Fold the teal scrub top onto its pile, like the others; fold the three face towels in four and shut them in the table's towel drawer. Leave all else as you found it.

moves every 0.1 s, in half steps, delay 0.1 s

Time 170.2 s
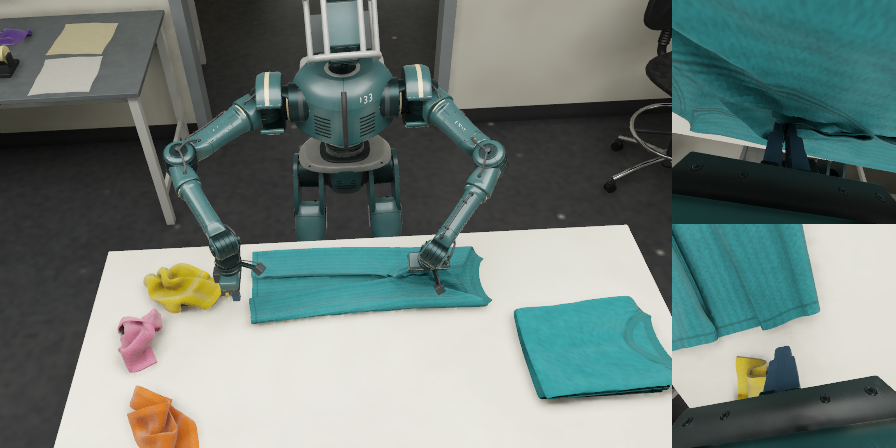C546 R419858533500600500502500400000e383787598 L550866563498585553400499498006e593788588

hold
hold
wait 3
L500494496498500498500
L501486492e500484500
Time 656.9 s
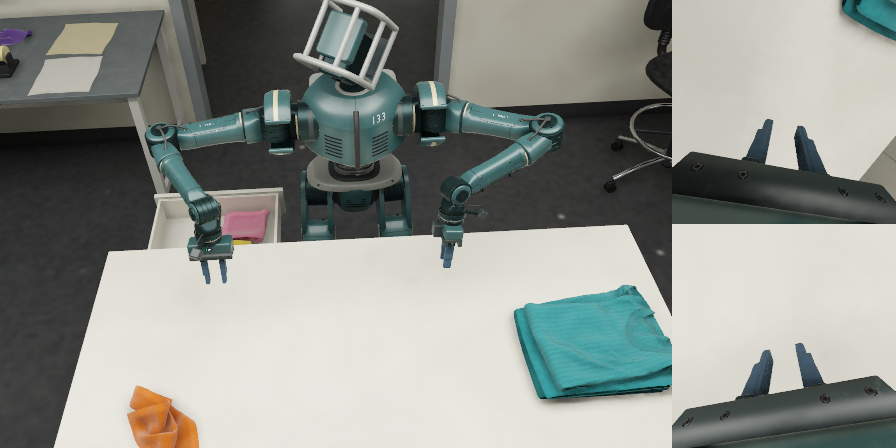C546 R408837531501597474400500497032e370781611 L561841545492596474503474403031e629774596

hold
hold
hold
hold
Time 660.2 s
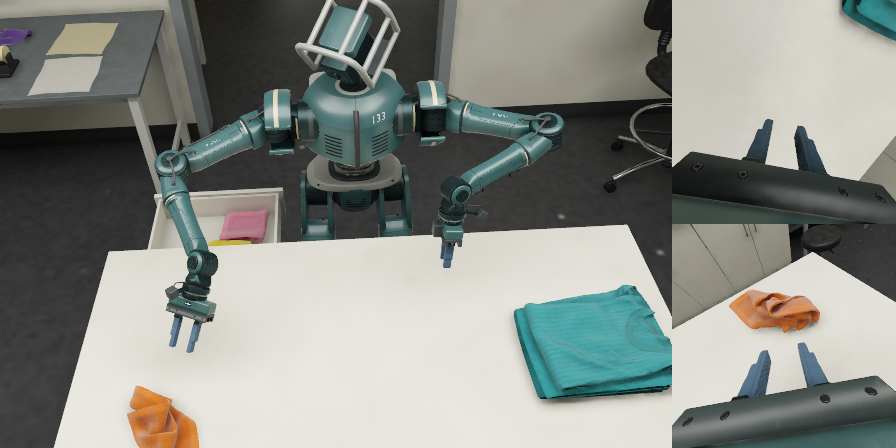C546 R391842482473567431407500537038e380787588 L561841545492596474503474403031e629773596

R485512481500502500506
R478516469502502499500
R472514461502502499504
R469520460502502499500
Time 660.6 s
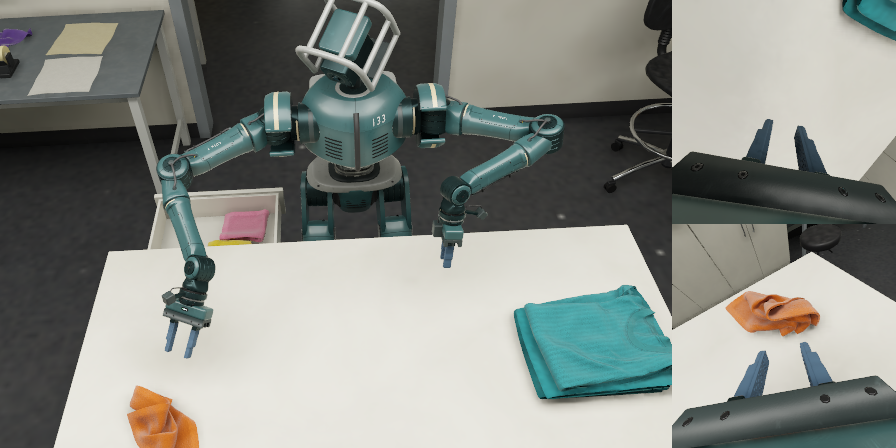C546 R388844478472568432407500538044e381789585 L561841545492596474503474403031e629775596

R468520459502502499504
R468520459
R471518459500502500500
R475518469500502500500
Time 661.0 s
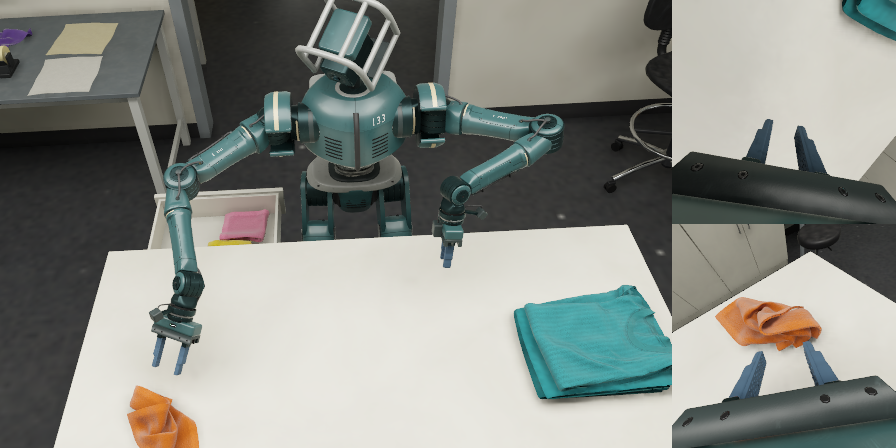C546 R382849469472569433408500539052e387792578 L561841545492596474503474403031e629775596

R482512476502502499500
R489506486
R497502495500502500503
hold
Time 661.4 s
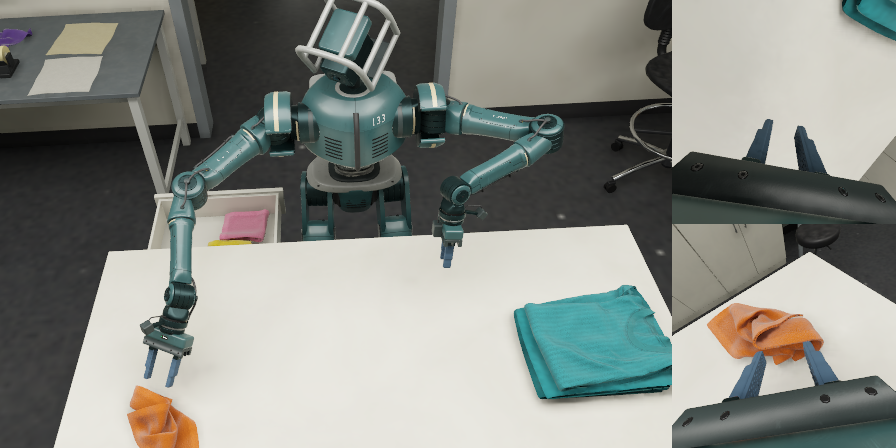C546 R378851464472570434408501540052e392794573 L561841545492596474503474403031e629775596

hold
hold
hold
R505500497498498501495
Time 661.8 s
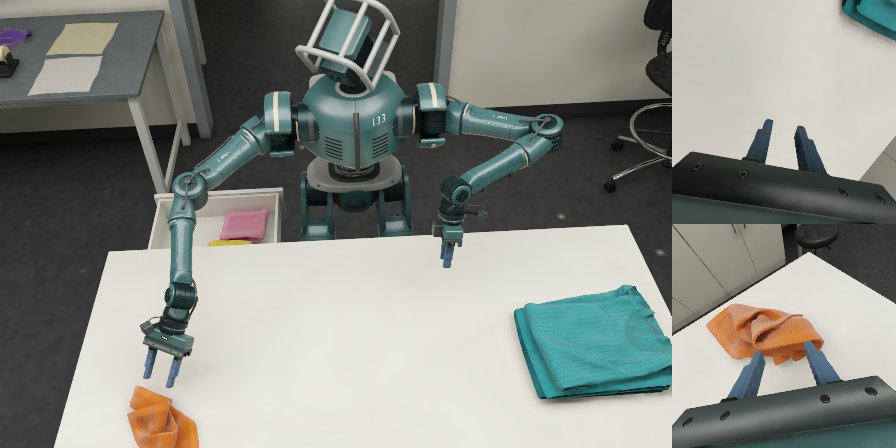C546 R378852464471569434409500541055e392794573 L561841545492596474503474403031e629775596

R512500492497496502488
R518502488494494502500
R523502485492494503489
R529502482492494503500
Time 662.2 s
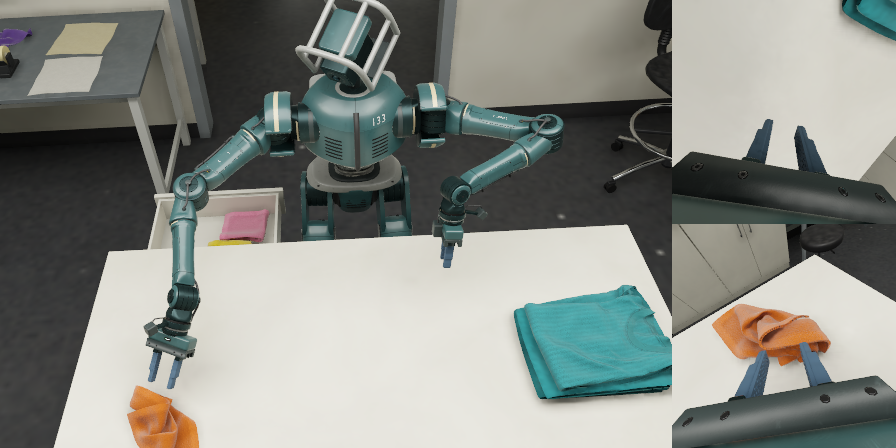C546 R380852462472567431408501538039e393794573 L561841545492596474503474403031e629775596

R534502478491492504488
R535502477489492505500
R536502479489492505488
R536502479491492504500
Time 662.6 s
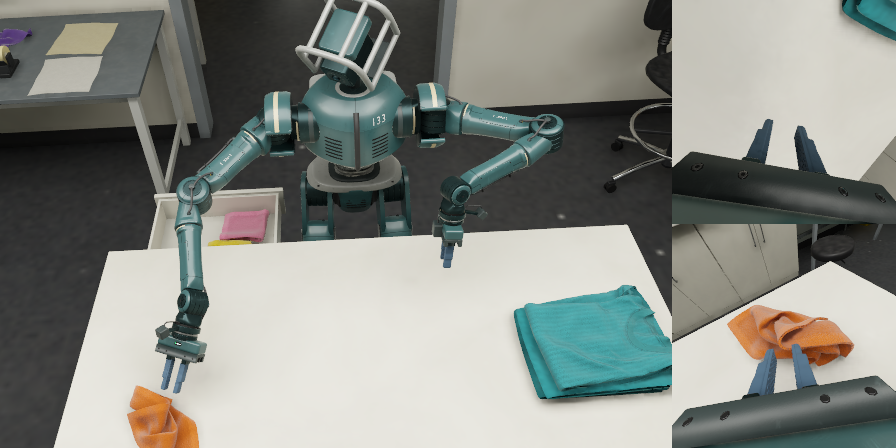C546 R387852458474561425406500533018e395796571 L561841545492596474503474403031e629775596

R534504478491492504494
R526506478491492504500
R521512477492494503495
R508518476
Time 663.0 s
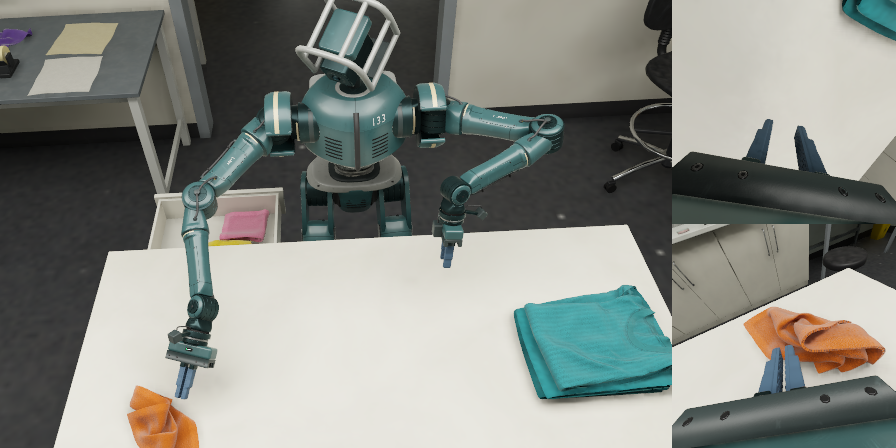C546 R394853453477555420404500528001e398799569 L561841545492596474503474403031e629775596

R501526473
R497528473
R499528479
R498526489
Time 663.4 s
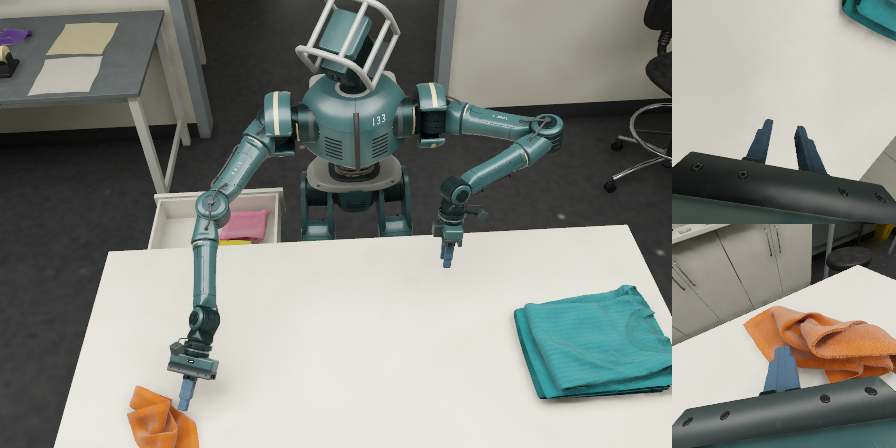C546 R394858448477554419404500527000e407803564 L561841545492596474503474403031e629775596

R498526497
R499522498
R500518500
hold
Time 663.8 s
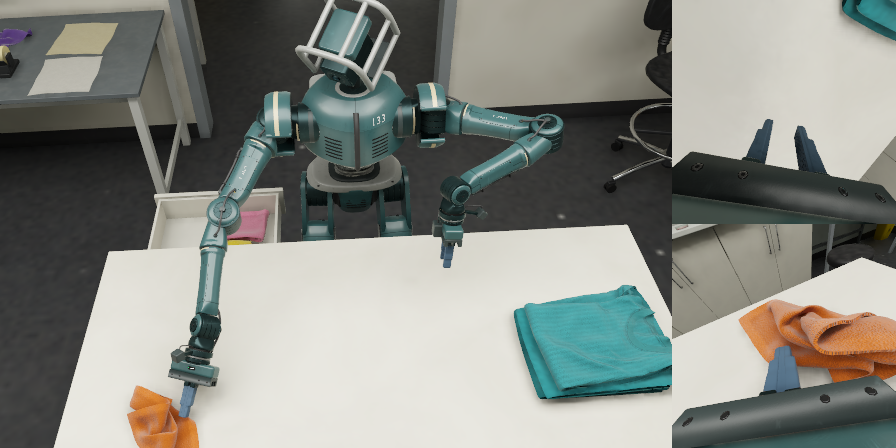C546 R394864447477554419404500527000e414807561 L561841545492596474503474403031e629775596

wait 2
R500500500
R500502500
R500504500
hold
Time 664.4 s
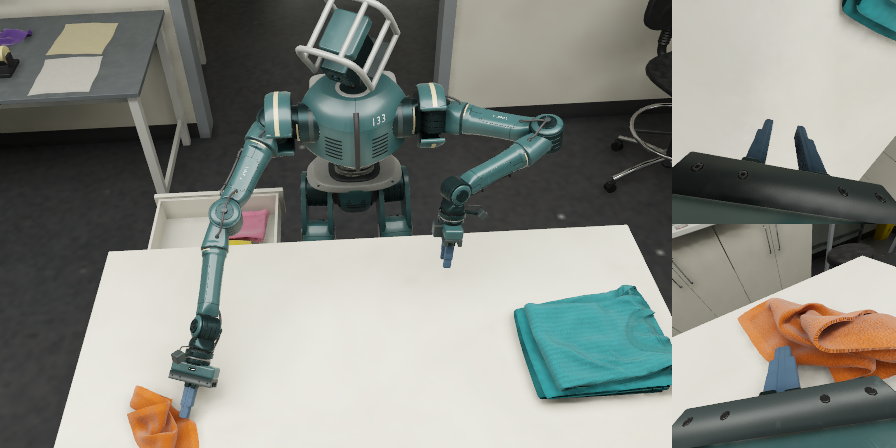C546 R394864447477554419404500527000e416808561 L561841545492596474503474403031e629775596

R500504500
R500504500
R500504500
R500504500
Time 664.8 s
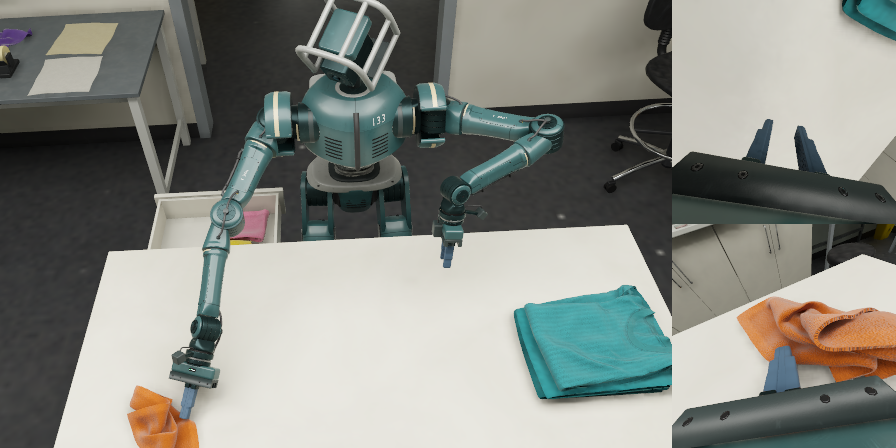C546 R394865447477554419404500527000e417808561 L561841545492596474503474403031e629775596

R500504500
R500504500
R500504500
R500504500
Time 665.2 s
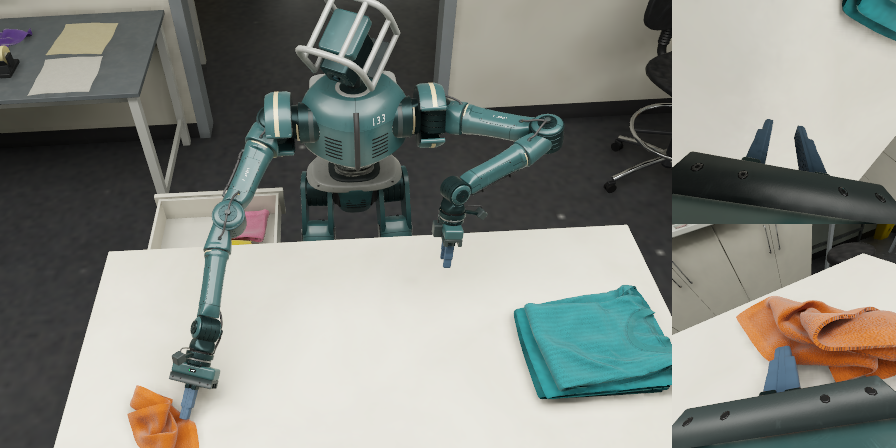C546 R394866447477554419404500527000e418809560 L561841545492596474503474403031e629775596

R500504500
hold
hold
hold
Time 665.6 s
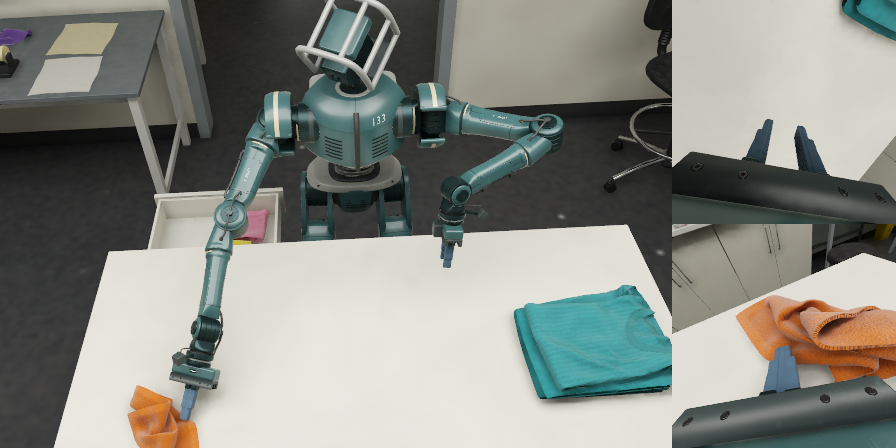C546 R394866447477554419404500527000e419809560 L561841545492596474503474403031e629775596

R502502503
R507504507
R510504512
R513504516502500499500
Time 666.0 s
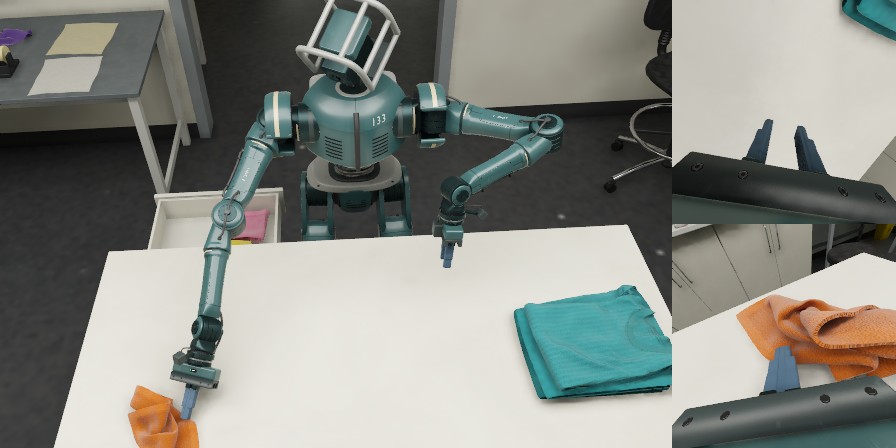C546 R395866447477554419404500527000e416809561 L561841545492596474503474403031e629775596

R514504517
R516504521
R518504524503498498500
R521504525
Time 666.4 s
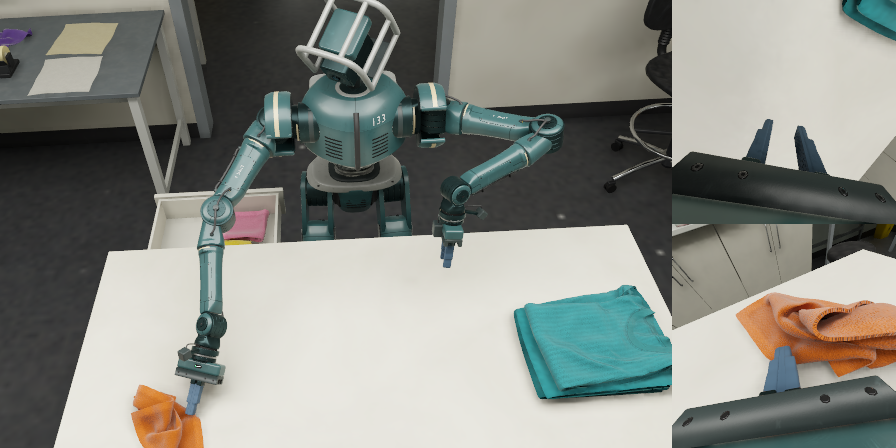C546 R397866450477555419404500527000e409807564 L561841545492596474503474403031e629775596

R522504526503500498500
R524506530
R526506533504500500500
R530504535
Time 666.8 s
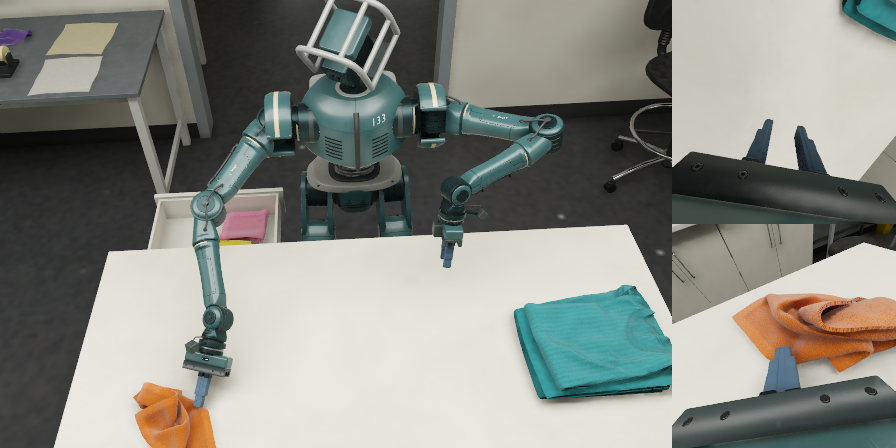C546 R402866456478556420404500527000e402807568 L561841545492596474503474403031e629775596

R531506537504500500500
R531506537504500500500
R531506537505500497500
R529506538505500497500
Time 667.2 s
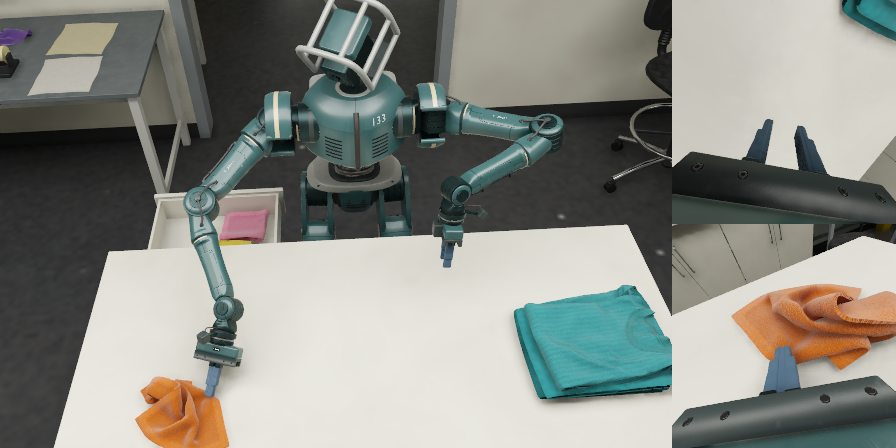C546 R408866463478557421404499527000e397806572 L561841545492596474503474403031e629775596

R529506538
R531506537504500500500
R531506537
R531506537506500498500
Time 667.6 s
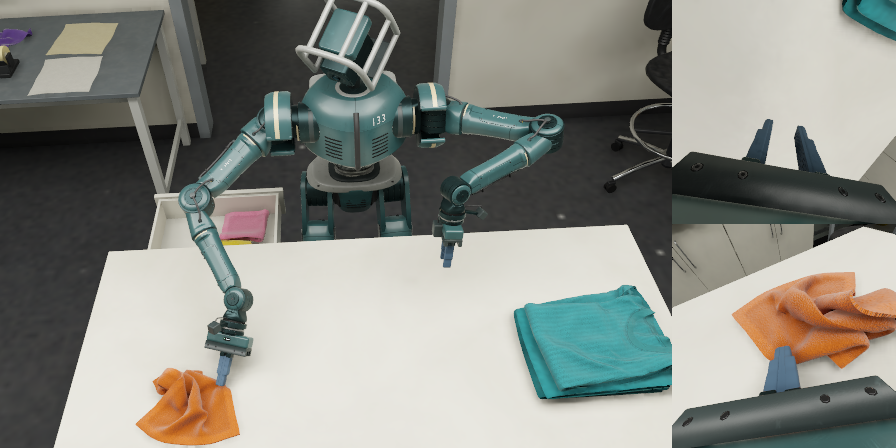C546 R414866471478559423404500527000e394806576 L561841545492596474503474403031e629775596

R531506540
R531506540
R529506538503500498500
R531506537506500498500
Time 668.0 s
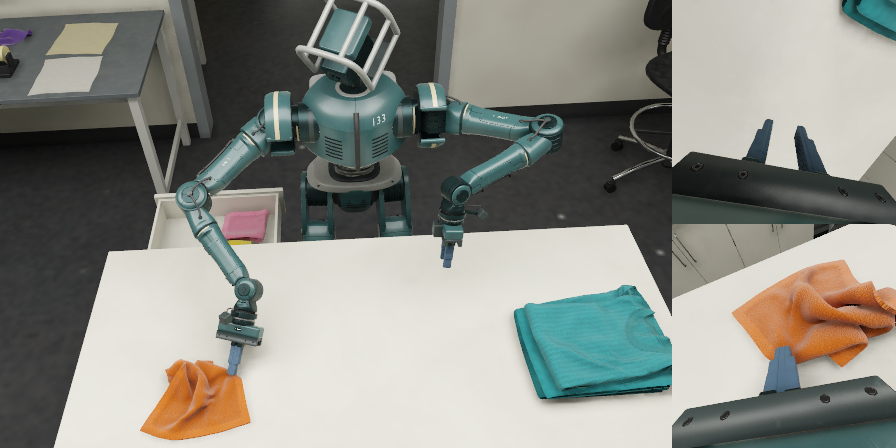C546 R420866478478561424404500527000e391807578 L561841545492596474503474403031e629775596

R531506537506500498500
R531506537
R529506538503500498500
R531506540506500498500
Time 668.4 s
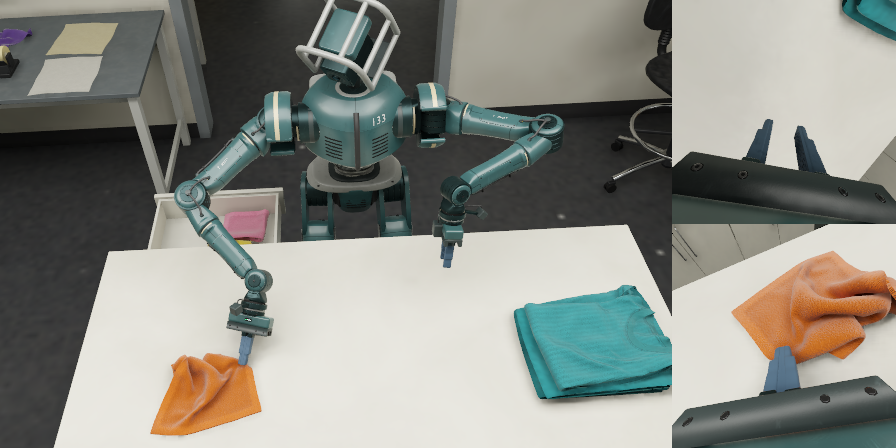C546 R427866486479563425404500527000e390807580 L561841545492596474503474403031e629775596

R532506539
R532506539506500498500
R532506539
R531506537
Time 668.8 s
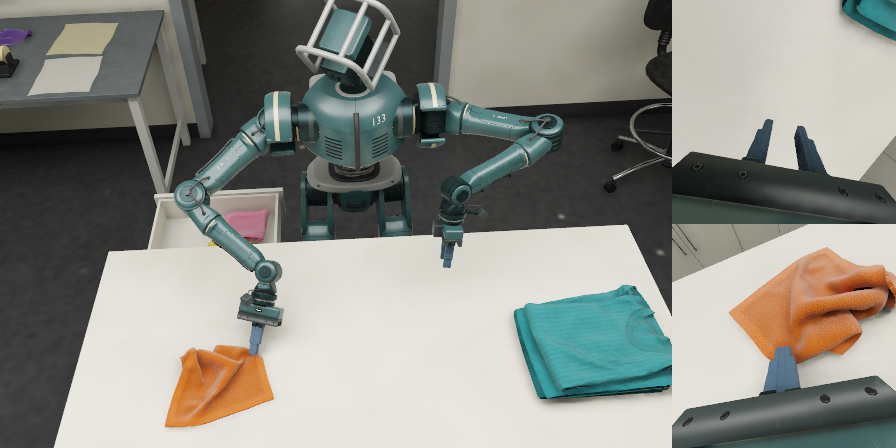C546 R433866494479565427404500527000e390808581 L561841545492596474503474403031e629775596

R531504537503500498500
R532504539506500498500
R532506539506500498500
R531506537
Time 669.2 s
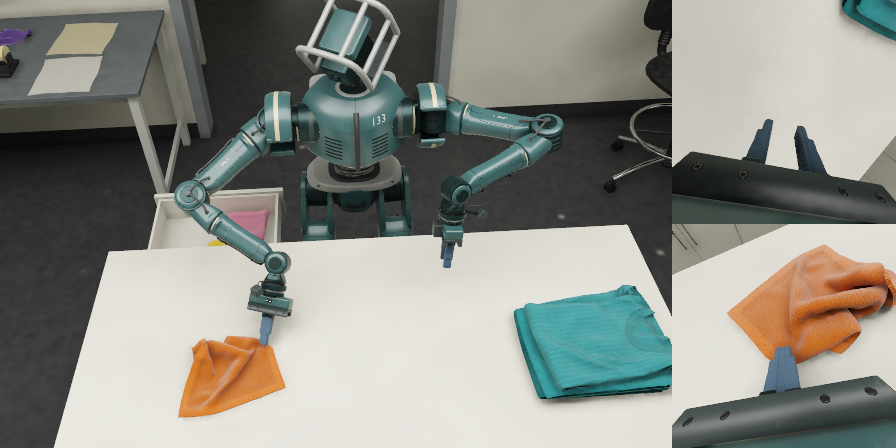C546 R439866501479566428404500527000e390808581 L561841545492596474503474403031e629775596

R528504536503500498500
R527504535505498497500
R525506531
R524504530504500500500
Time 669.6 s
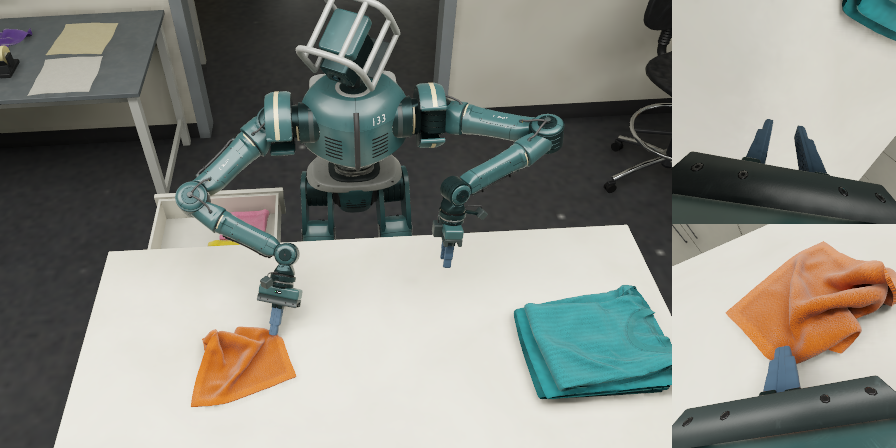C546 R445867508481568429404500527000e391808579 L561841545492596474503474403031e629775596

R522504526
R521506525504500500500
R519504521
R516504521503500498500
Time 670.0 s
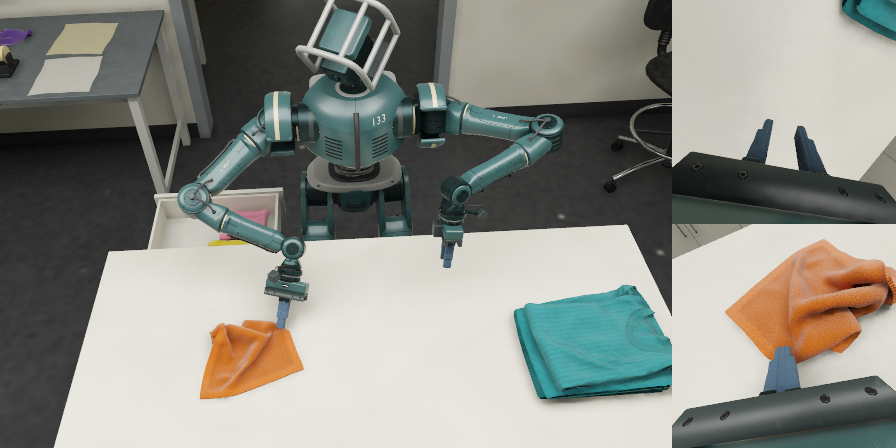C546 R449867514481569430404500527000e392808578 L561841545492596474503474403031e629775596

R514504517
R511504514
R509504511
hold
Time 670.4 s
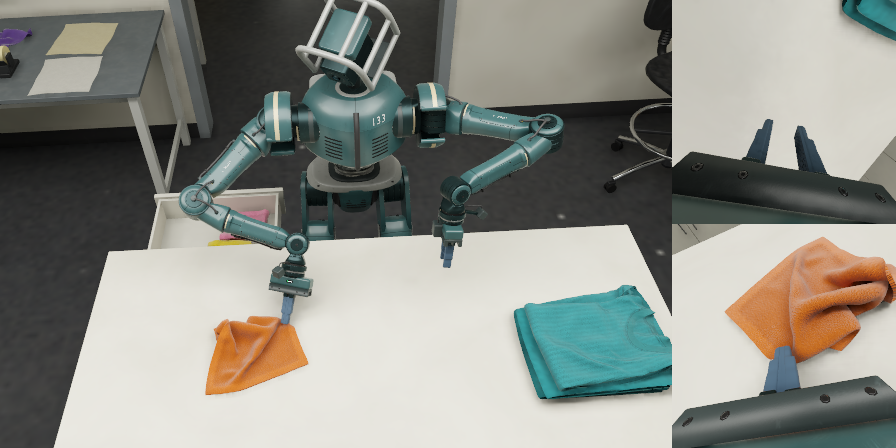C546 R452867517481570431404500527000e393809577 L561841545492596474503474403031e629775596

hold
hold
Re502482489
R504504502
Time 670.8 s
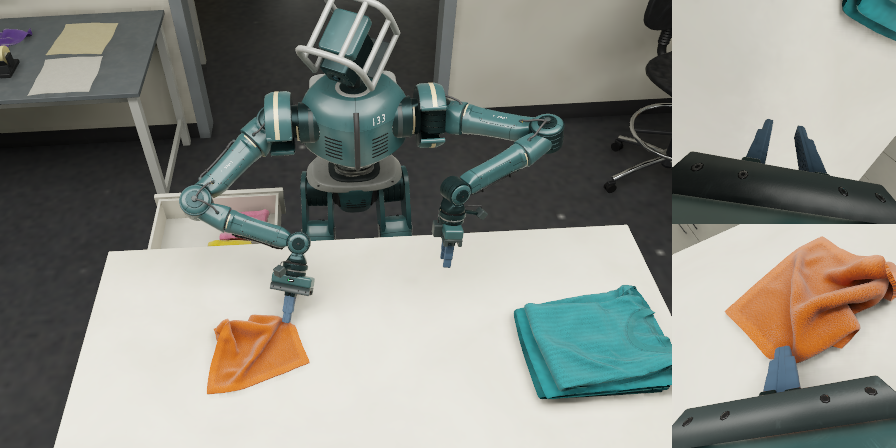C546 R453867518481570431404500527000e393808577 L561841545492596474503474403031e629775596

R509504506504500500500
R514504510
R518504510503502498500
R522504512503502498500
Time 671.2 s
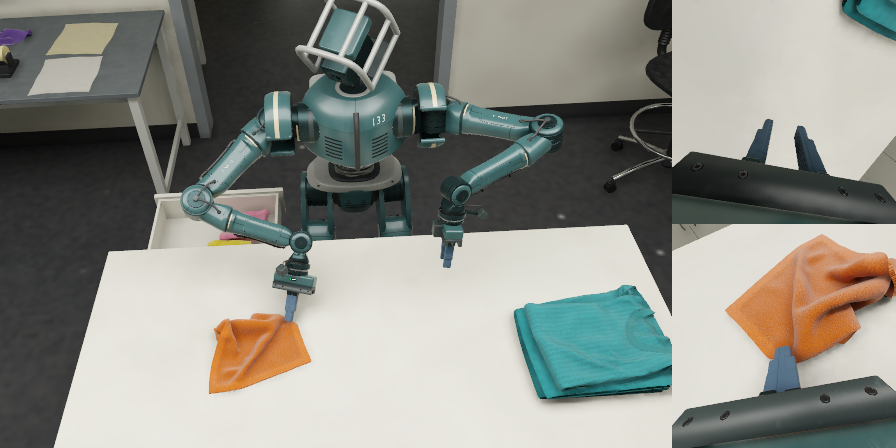C546 R455867519481571432404500527000e395807575 L561841545492596474503474403031e629775596

R526504514506502498500
R528504518506502498500
R532506520505502497500
R536504522505502497500
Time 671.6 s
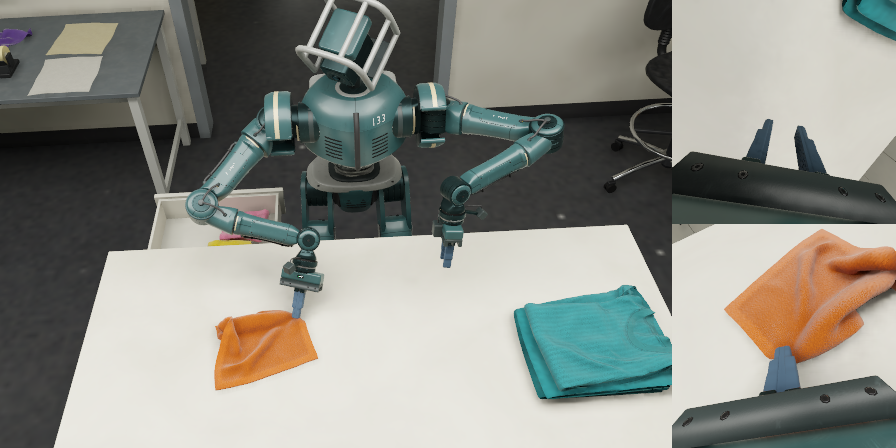C546 R460867522481573434404500529000e398808572 L561841545492596474503474403031e629775596

R541504523508502497500
R541504523508502497500
R540504524508504497500
R540504524506504498500
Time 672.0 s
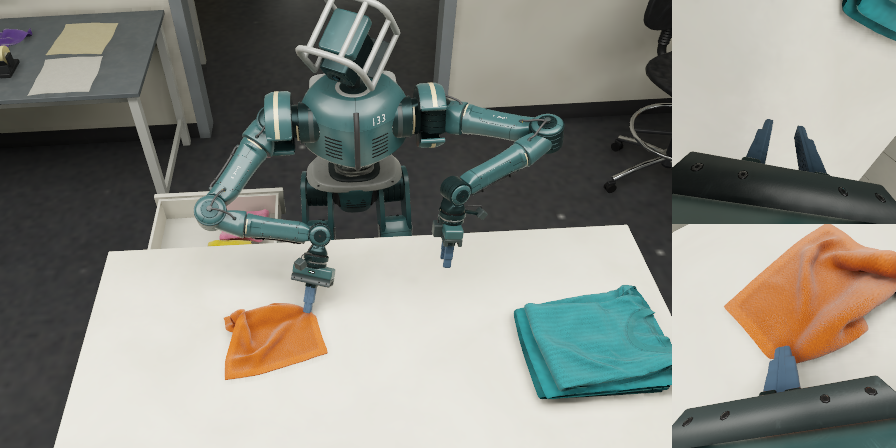C546 R468867527481576438405501530000e404811569 L561841545492596474503474403031e629775596

R542506525506502498500
R541504523508502497500
R541504523508502497500
R541504523508504497500
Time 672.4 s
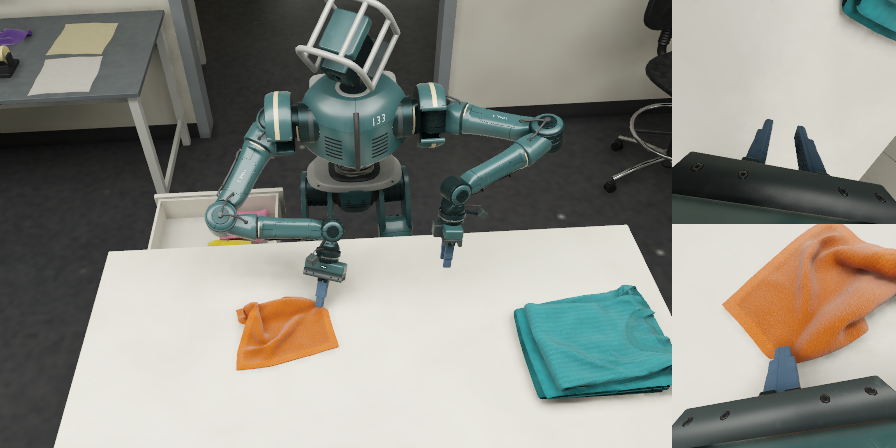C546 R476867531480579442405500532000e411815566 L561841545492596474503474403031e629775596

R541504523507504496500
R540506524507502496500
R540504524506502498500
R542504525506502498500
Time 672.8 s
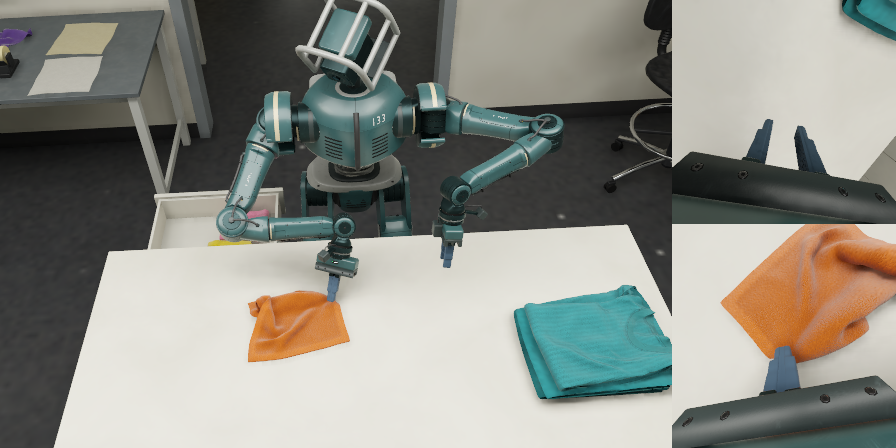C546 R484867536481581445406501534000e418818564 L561841545492596474503474403031e629775596

R541504523508502497500
R540504524508504497500
R541504523507504496500
R541504523505502497500
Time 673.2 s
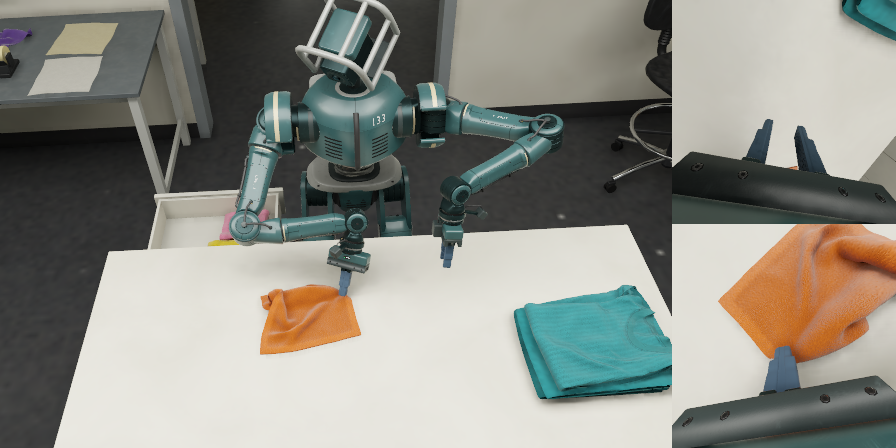C546 R492867541480584449407500536000e427821563 L561841545492596474503474403031e629775596

R541504523506502498500
R540504524506502498500
R539504523508502497500
R534504519505502497500
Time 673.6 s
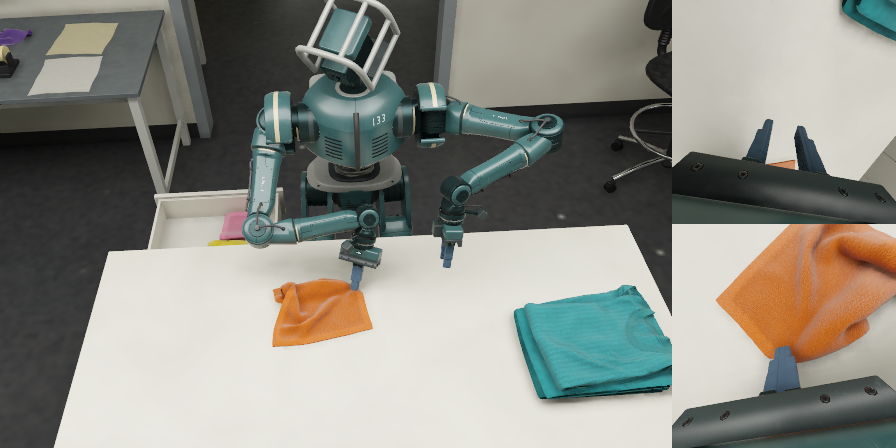C546 R501867546481586453407500538000e435823563 L561841545492596474503474403031e629775596

R531504518505502497500
R527504516503502498500
R526504514504502500500
R522504512504502500500
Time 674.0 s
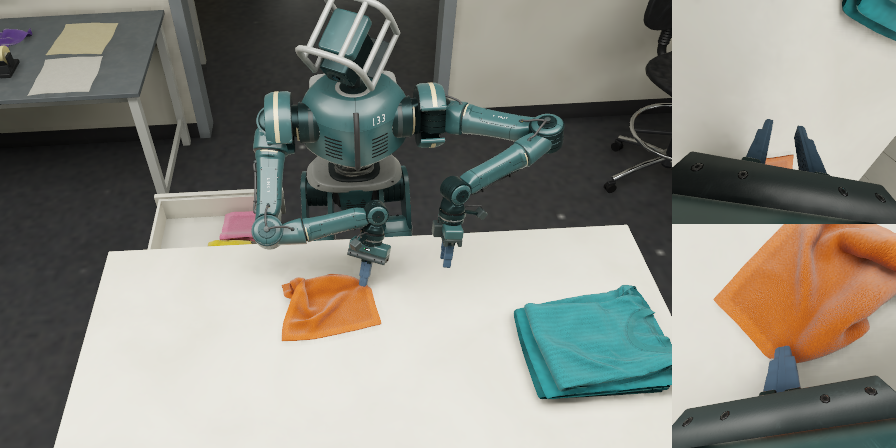C546 R507867550481588456408500539000e442825563 L561841545492596474503474403031e629775596

R515504509503502498500
R512504507
hold
hold
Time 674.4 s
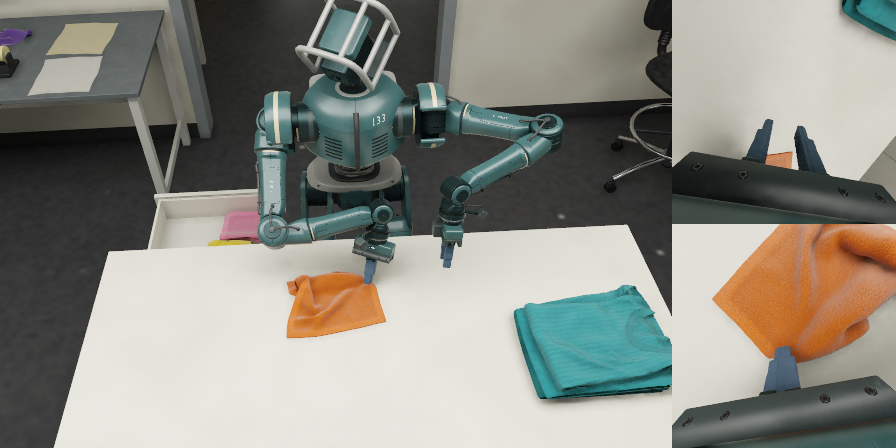C546 R510867551481589457408500540000e445826564 L561841545492596474503474403031e629775596

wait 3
E509502
E532508
E565516
E595524
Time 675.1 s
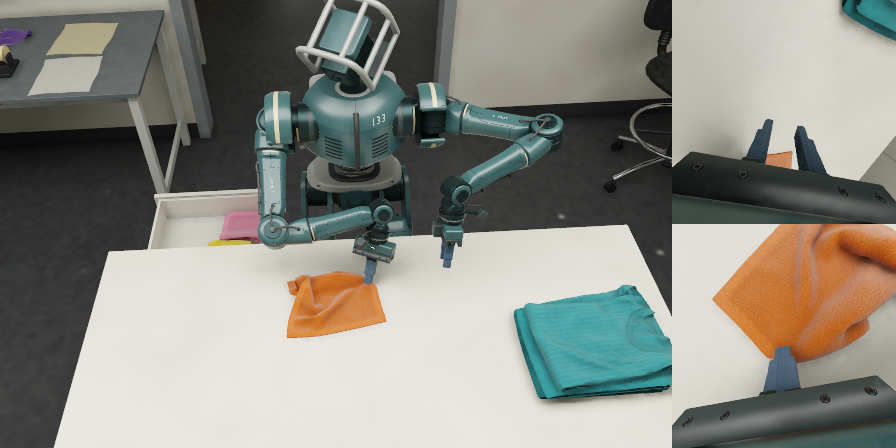C546 R510867551481589457408500540000e445826564 L561841545492596474503474403031e629775596

E610528
E605527
E580521
hold
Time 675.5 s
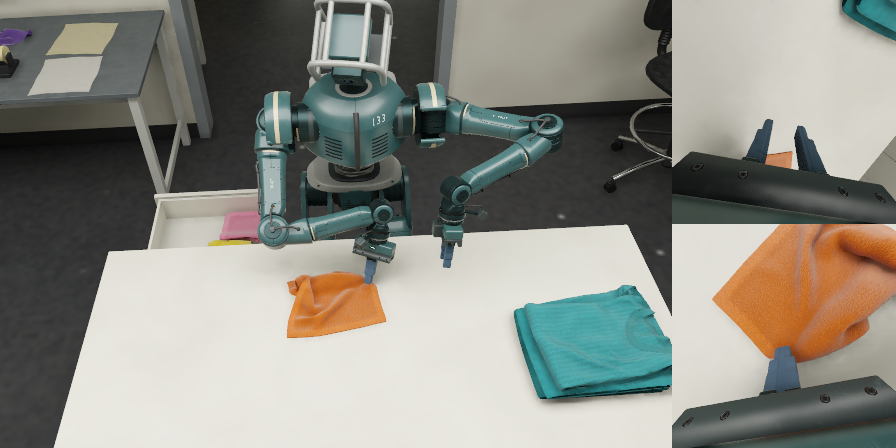C546 R510867551481589457408500540000e445826564 L561841545492596474503474403031e629775596

hold
hold
hold
hold
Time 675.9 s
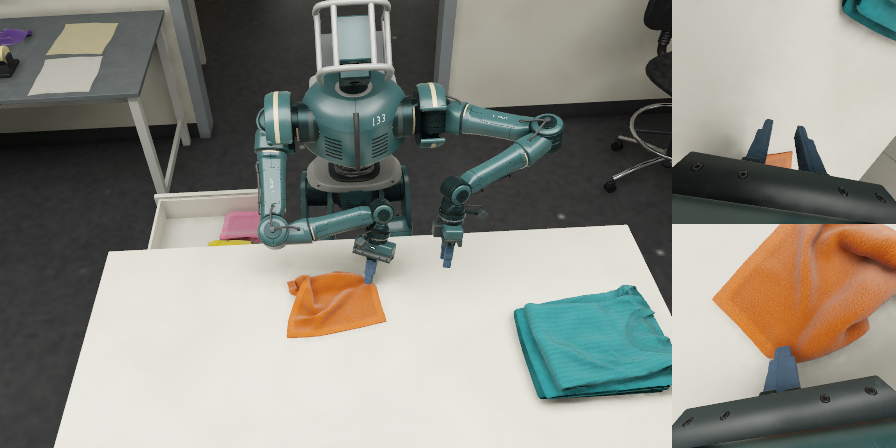C546 R510867551481589457408500540000e445826564 L561841545492596474503474403031e629775596

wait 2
R496496498502498498500 L494502496502500500503
R490488496504494498510e482480487 L488502494506498500500
R484482491506492498506e477462477 L484502489510498500500
R482478489508490500504e475454475 L482502489510496500500
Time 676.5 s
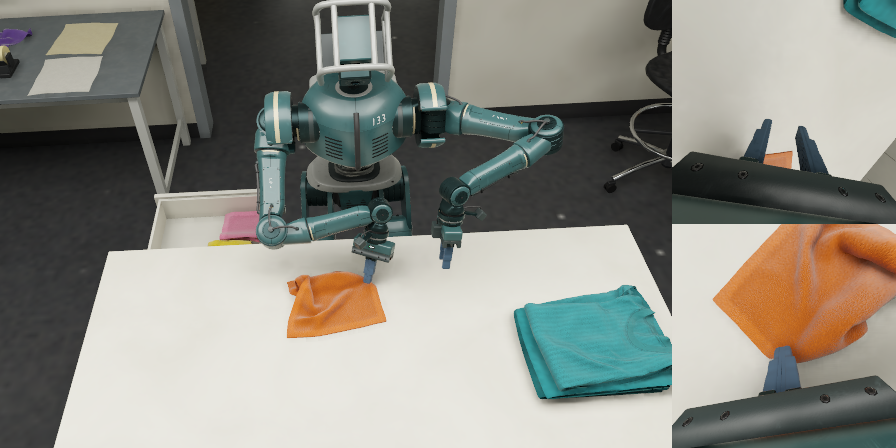C546 R509866551483589458408500538003e444825563 L560841544492597476503476403034e628774594

R482472489508490498500e471450475 L478504487510496502500
R478468489508488498505e467446477 L474506487512496502500
R474466489510486498500e463442479 L473506483514496501500
R472462487512484498500e459442484 L471504481516496501504
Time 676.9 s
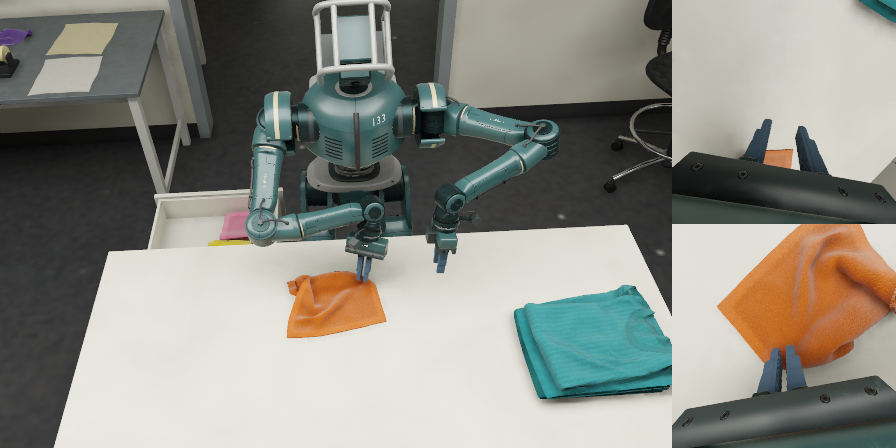C546 R505861549486591462405499531008e438814557 L556842542492598483506484402034e624773588

R470458487512484498500e454450490 L467506481518496503500
R471458485512482498504 L465506481518496503500
R471470483510476500500 L469508483512496500500
R471484481508472500500 L472506487506496500500
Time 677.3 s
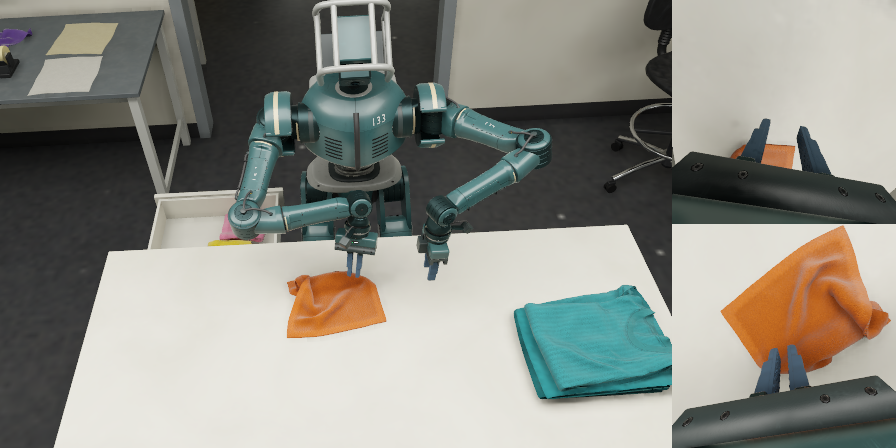C546 R499853546491594468402497519012e428804555 L549843538491600495510496401038e616773579

R473496479506470502500 L478508491
R475502477504468502504 L480508491
R477504477504468502500 L480508491500500500500
R475504479504468502500 L480508493
